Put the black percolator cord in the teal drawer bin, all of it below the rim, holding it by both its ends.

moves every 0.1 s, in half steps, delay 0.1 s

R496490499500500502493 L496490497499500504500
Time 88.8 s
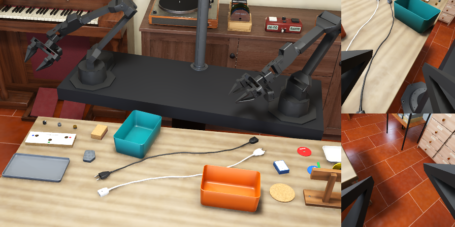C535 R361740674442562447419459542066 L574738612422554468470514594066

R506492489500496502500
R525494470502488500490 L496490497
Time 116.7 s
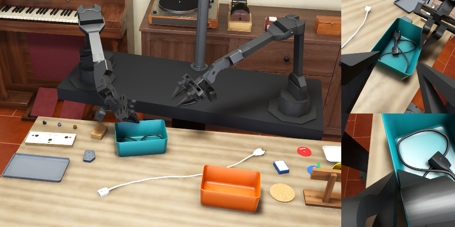C535 R481767608553585506520494402003 L517736602428560467459501591050

R499502504502490502500
R493490505502480502500
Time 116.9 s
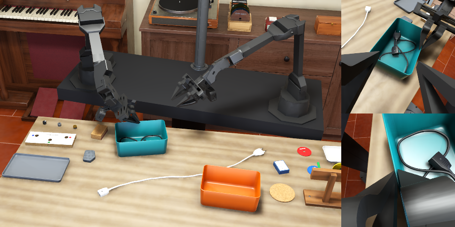C535 R481767608553585506520494402003 L517736602428560467459501591050

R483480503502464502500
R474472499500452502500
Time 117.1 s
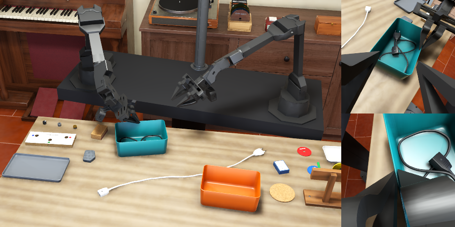C535 R481767608552585508523495403003 L517736602428560467459501591050

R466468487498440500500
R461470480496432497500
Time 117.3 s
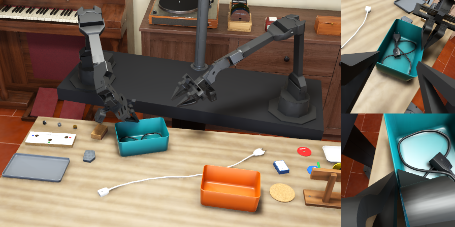C535 R480766610550585516536497407002 L517736602428560467459501591050

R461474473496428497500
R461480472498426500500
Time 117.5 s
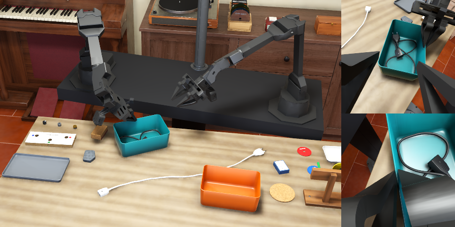C535 R476765609545585527557496418005 L517736602428560467459501591050

R463484470498428500500
R470486469498428500500
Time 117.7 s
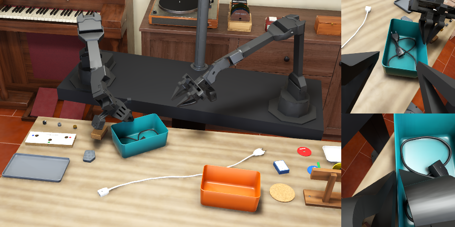C535 R474765608540585534569497427005 L517736602428560467459501591050

R475490470496436497500
R481494472496446497500
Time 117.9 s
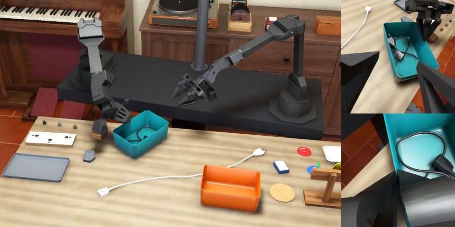C535 R471765606532585542582497443003 L517736602428560467459501591050

R490500478496462497500
R499502484496474497500
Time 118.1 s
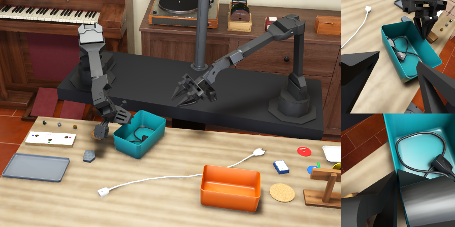C535 R468766604525584547590497457002 L517736602428560467459501591050

R504502491
hold
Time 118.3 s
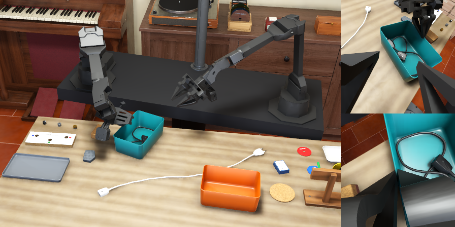C535 R467766603522584549593497464002 L517736602428560467459501591050

hold
R503502495496496501522
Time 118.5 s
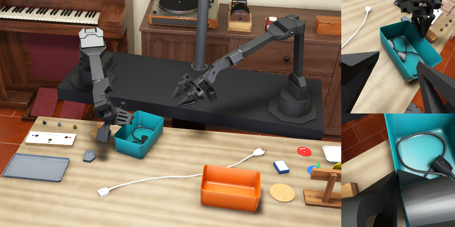C535 R467766603522584549594496465003 L517736602428560467459501591050

hold
hold
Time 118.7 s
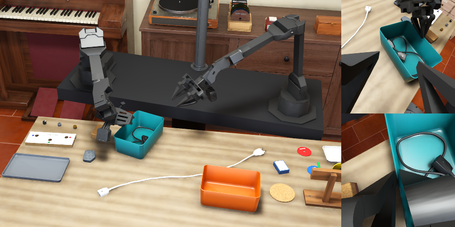C535 R467767603521584550594497466021 L517736602428560467459501591050

hold
R507476493496498497505
